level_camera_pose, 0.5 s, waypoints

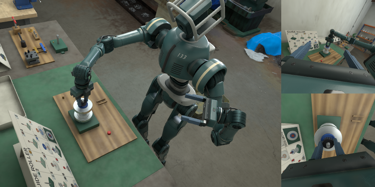R -164 921 776, -1 100 0, 63 0 78, 35. L 294 672 593, -96 7 26, 25 -6 97, 110. Base. Camera 1095, 11 72 69, 99 -15 0
R459730444499600500563500578035 L574668398404507526525494597110 B500500500

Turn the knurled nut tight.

R459730444499600500563500578049
